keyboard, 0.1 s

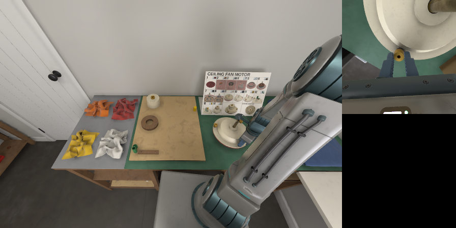R 385 626 318, 0 100 0, 73 0 68, 21. Base. Camera 716, 0 77 64, 100 0 0

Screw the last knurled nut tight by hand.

> e4 x21
